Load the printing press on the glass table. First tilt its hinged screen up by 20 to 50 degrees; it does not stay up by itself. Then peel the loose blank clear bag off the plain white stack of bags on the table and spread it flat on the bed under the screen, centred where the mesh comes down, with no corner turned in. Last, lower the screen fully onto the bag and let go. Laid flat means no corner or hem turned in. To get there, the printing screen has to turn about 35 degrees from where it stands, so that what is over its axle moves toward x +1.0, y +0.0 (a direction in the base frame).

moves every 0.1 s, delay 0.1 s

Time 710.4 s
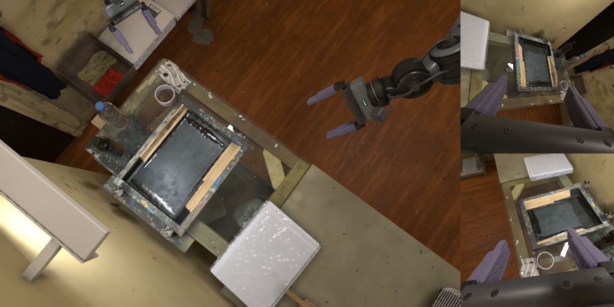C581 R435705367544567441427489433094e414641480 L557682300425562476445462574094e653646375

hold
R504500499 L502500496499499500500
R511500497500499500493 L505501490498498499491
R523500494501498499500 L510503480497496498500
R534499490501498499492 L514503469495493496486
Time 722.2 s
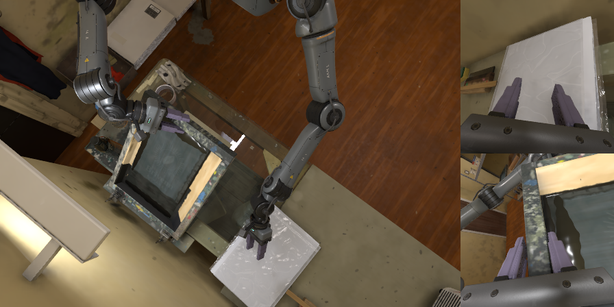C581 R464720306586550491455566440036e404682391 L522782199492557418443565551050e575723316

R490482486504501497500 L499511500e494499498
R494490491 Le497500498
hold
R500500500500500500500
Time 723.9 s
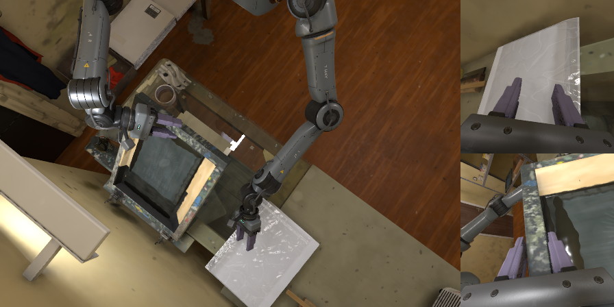C581 R461714301588547492457571444036e414671384 L511784209492557418443564551050e574724316

L478501519
L482506515
L488512510
L495517503
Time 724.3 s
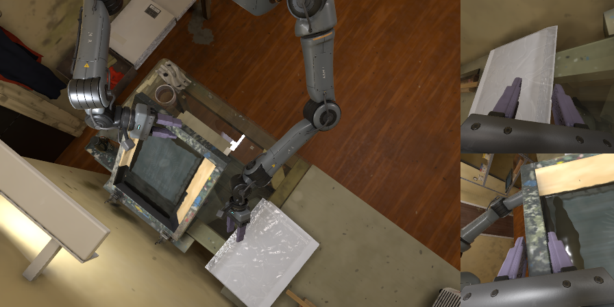C581 R461714301588547492457571444036e414671384 L502786216492557419443564551050e572726317

L501518498e492500498
L504511495
L506502494
L504500496
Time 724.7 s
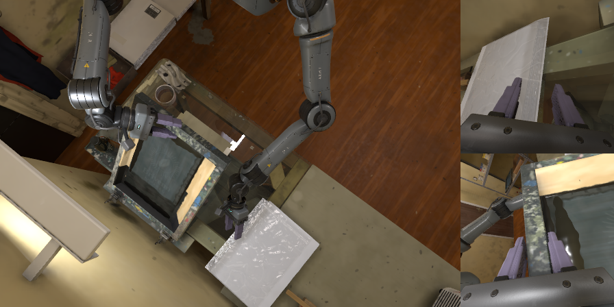C581 R461714301588547492457571444036e414671384 L503791216492557418443564551050e570726317

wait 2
L500499499500500500460
L500500499500500500460
L500500499500500500460
hold
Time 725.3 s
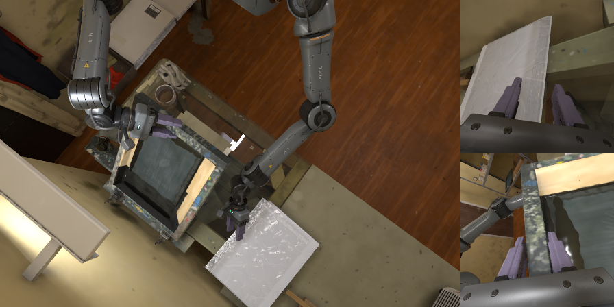C581 R461714301588547492457571444036e414671384 L504792215492557419443564551050e570726317

hold
L500499500500500500462
hold
hold
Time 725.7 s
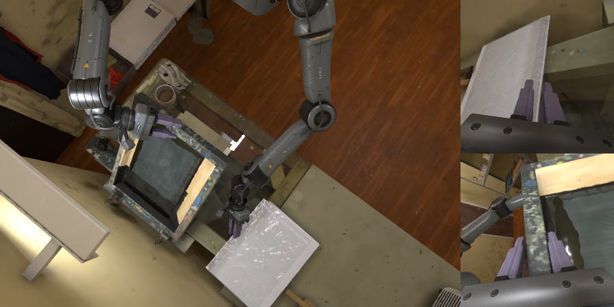C581 R461714301588547492457571444036e414671384 L504792215492558419443564551010e570726317

hold
hold
hold
hold
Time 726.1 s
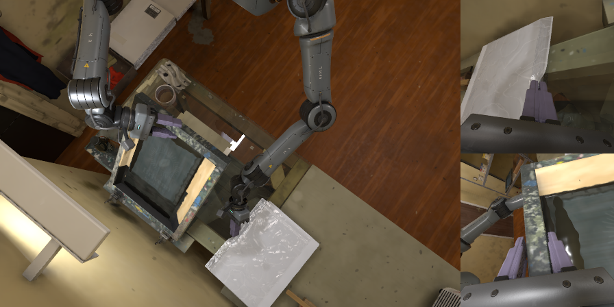C581 R461714301588547492457571444036e414671384 L504792215492558419443564551001e570726317

L500499499
L499494500
L497489501
L498491501
hold
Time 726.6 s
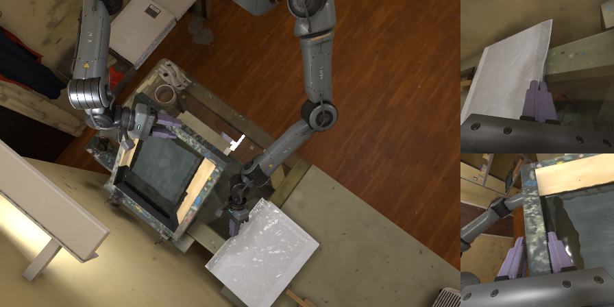C581 R461714301588547492457571444036e414671384 L503789216492558419443564551001e571725316

hold
L500500499
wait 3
L500499498
hold
hold
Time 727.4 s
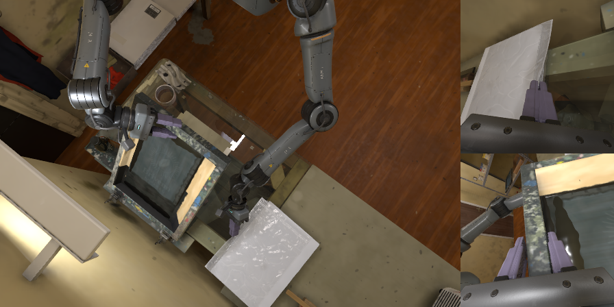C581 R461714301588547492457571444036e414671384 L503789216492558419443564551001e571725316

hold
L498499505500499500500
L497499512
L495500522500499500500
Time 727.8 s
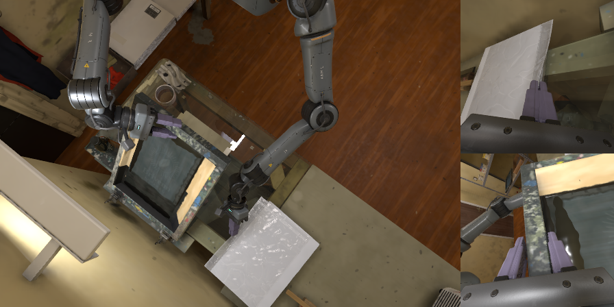C581 R461714301588547492457571444036e414671384 L502788217493558419442564551001e571725316

L493499529500498500500
L490500534500498500500
L489501536500498500500
L488504538499498500500
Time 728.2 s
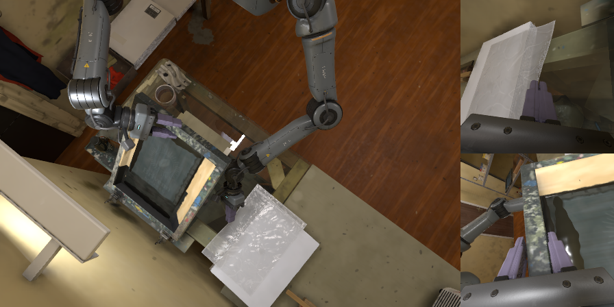C581 R461714301588547492457571444036e414671384 L498788233495558418441564549001e576726319

L487506540499498500500
L485507541500498500500
L483507541500498499500
L477506539
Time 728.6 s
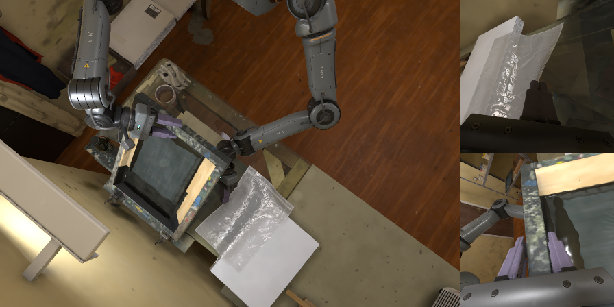C581 R461714301588547492457571444036e414671384 L492792252497557418440564547001e574727319

L471505535500499500500
L465504531
L462503530
L460502530
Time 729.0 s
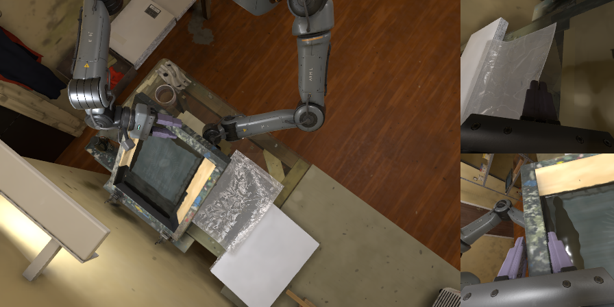C581 R461714301588547492457571444036e414671384 L477794267498557418439564547001e560729317

L460502530
L460503530
L460503530
L460503530
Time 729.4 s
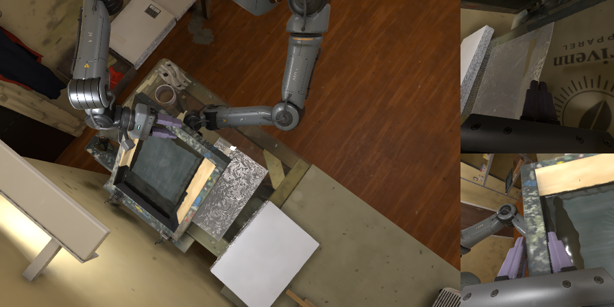C581 R461714301588547492457571444036e415671384 L459795280498557418439564546001e543731319

L461502529
L462501529
L463501528
L464501527
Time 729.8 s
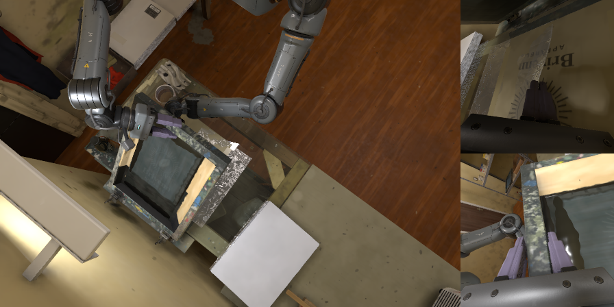C581 R461714301588547492457571444036e415671384 L444796292498557418439564546001e530732325

L465501526
L469500523
L475500519
L483500512
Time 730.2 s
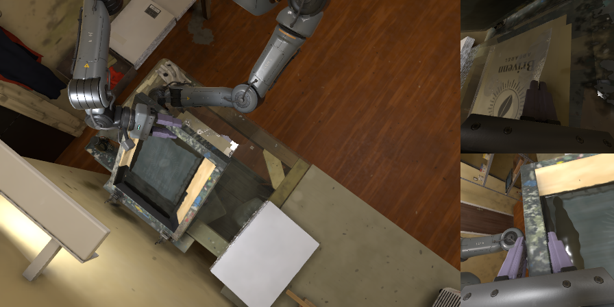C581 R461714301588547492457571444036e415671384 L428796304498557418439564546001e512733336

L490500507500500500512
hold
hold
hold
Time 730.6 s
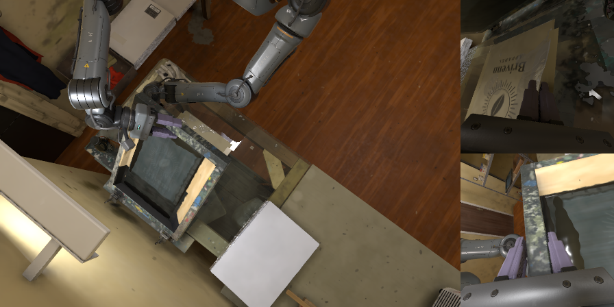C581 R461714301588547492457571444036e415671384 L426796306498557418439564546013e510733339

L499499500
L495499505
L492497510
L495491515
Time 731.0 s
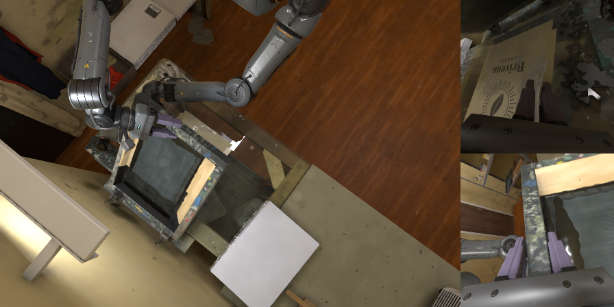C581 R461714301588547492457571444036e415671384 L424796309498557418439564546013e508733340

L502485518
L509481518
L512482515
L508489508
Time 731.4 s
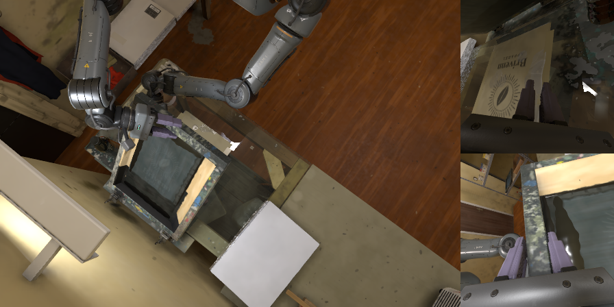C581 R461714301588547492457571444036e414671384 L427788317498557418439564547013e510731336

L503496502
hold
hold
L506499496501500501500
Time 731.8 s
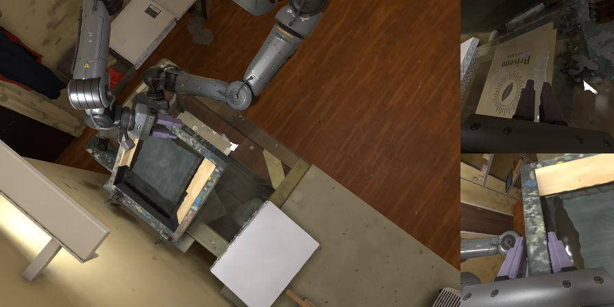C581 R461714301588547492457571444036e415671384 L428787317498557418439564546013e510731335

L514499493501500502506
L525498487502500504500
L534497482503500506510e535497473
L542497478504500507500e544495471
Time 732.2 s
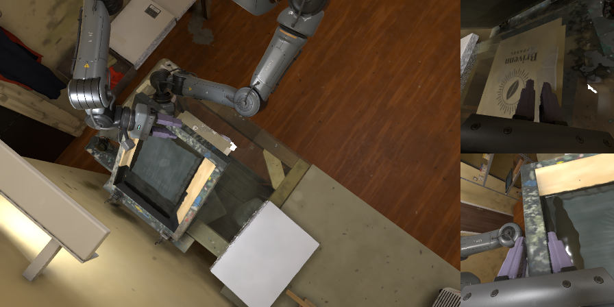C581 R461714301588547492457571444036e414671384 L438786312494560420435559549019e521730326

L545498478505500507509e551494473
L546497478505500507500e555493477
L546497478504500507505e557493482
L546496477504500508500e559494488
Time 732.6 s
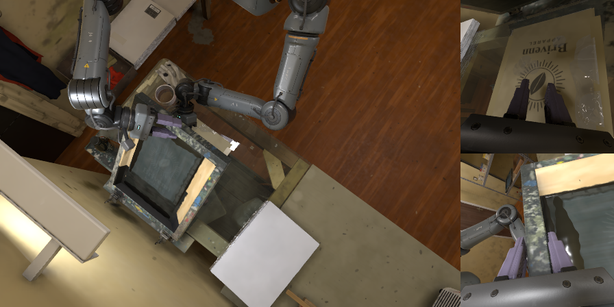C581 R461714301588547492457571444036e414671384 L458785303487565425430548553033e545727316

L546496477504501508504
L545497478505500507500
L545497478505500507505
L544497478504500507500e570504529
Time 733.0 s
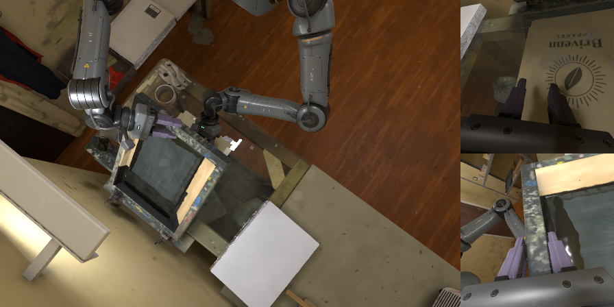C581 R461714301588547492457571444036e414671384 L476784295480568429426536556041e567728317

L543496478503500507504e564493527
L543495477503500508500e558484523
L545496477504501508505e552476518
R502503501500500501500 L546496477505501507500
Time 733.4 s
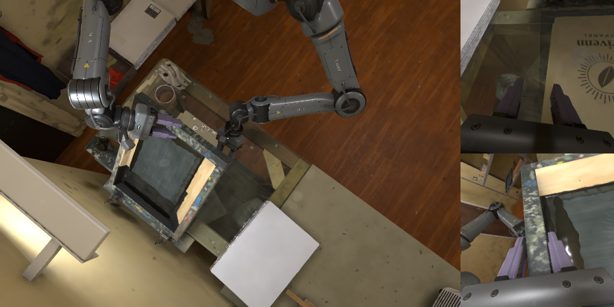C581 R461714301588547492457571444036e414671384 L495782286472569433422525558050e596726329

R504506504499500501500 L546495477505500507504
R506510507497500502500 L546495476504500508500
R509515511496500503500 L546495476504500508505
R511520514495499504500 L543496479505500507500
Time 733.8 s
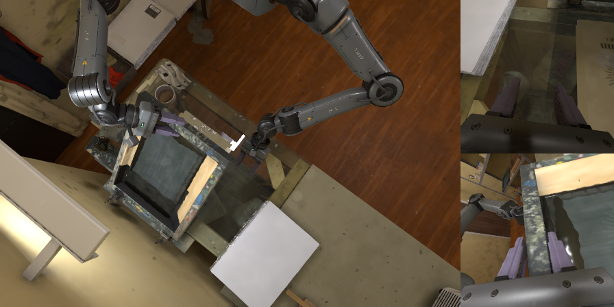C581 R463719305586550490454567441036e407678388 L518780275462570439421510560060e616699330

R512523515494499504500 L538496480504500506500
R513527516492500505500 L529496484503500505500
R514532518492500506500 L520497489502500504500
R515536519491500506500 L510499495
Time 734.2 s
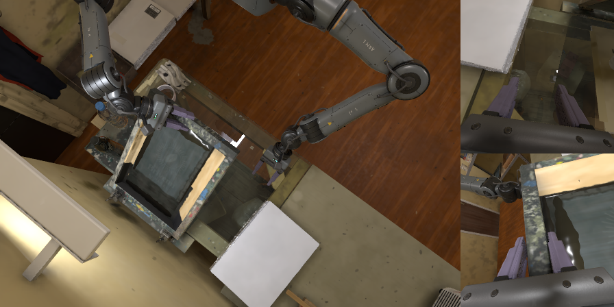C581 R469731313582556485449556435036e398692397 L531779269457570443420500560060e617681328

R514538518491499506500 L503499497
R513541517491499507500
R513543516491500508500
R511544514490500507500
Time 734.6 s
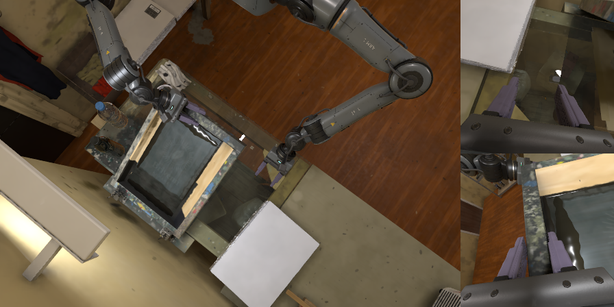C581 R476749321575561477444541427036e394704406 L532779268457570443420500560060e617680327

R510545513490500507500
R508545511491500508500
R507544509491500508500
R505540507491500507500
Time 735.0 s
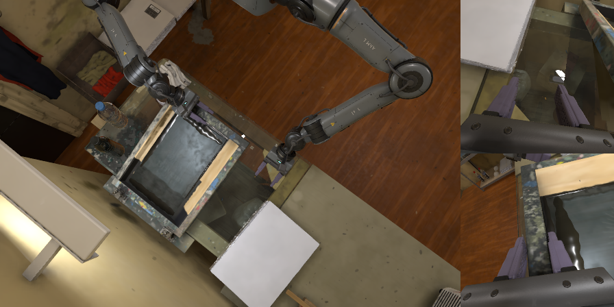C581 R480767326569565469441525423036e394712411 L532779268457570443420500560060e617680327

R504539505492500506500
R503537504493500506500
R501533503493500506500
R500528501494500505500
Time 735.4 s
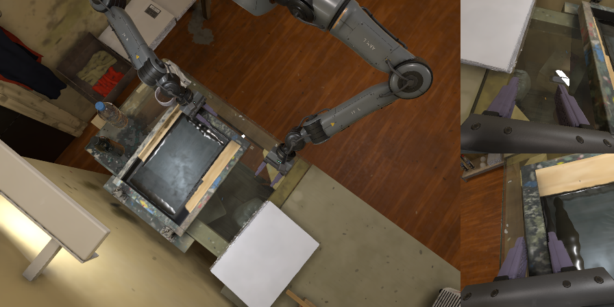C581 R482787329563567459440508420036e397722417 L532779268457569443420500560060e617680327

R500524501495501504500 L500500499
R499517500497501503500
R499511500498500502500
R499505500
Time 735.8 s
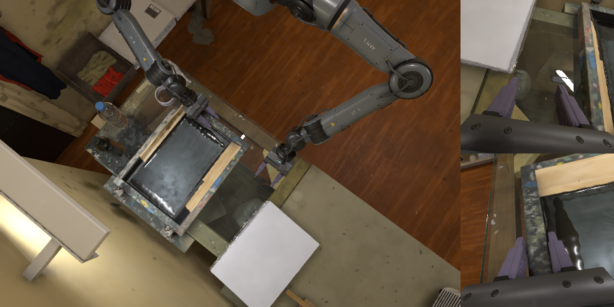C581 R482795329559567455439501421037e399725419 L532779268457569443420500560060e617680327

R499504500
hold
hold
R499505500500500501520
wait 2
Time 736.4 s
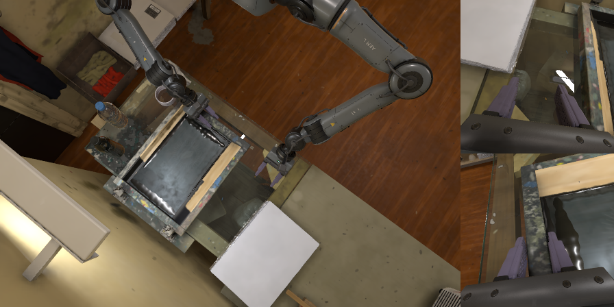C581 R482795329559567455439500421036e399725419 L532779268457569443420500560060e617680327

hold
hold
hold
R499496501
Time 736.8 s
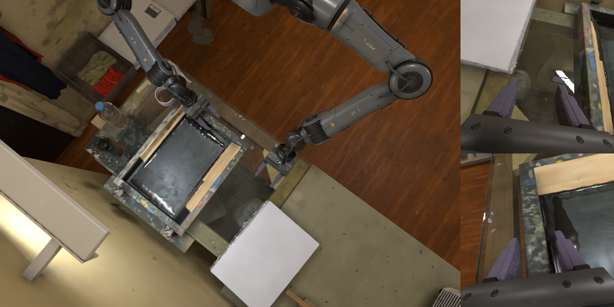C581 R482796329559567455439500421056e399726419 L532779268457569443420500560060e617680327

R497487503
R494476506
R493467512
R494463520
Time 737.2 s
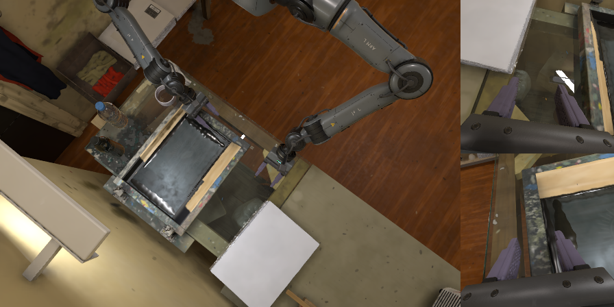C581 R481790330559567455439500421056e396723420 L532779268457569443420500560060e617680327

R498461528
R501465531
R502471527
R501480519
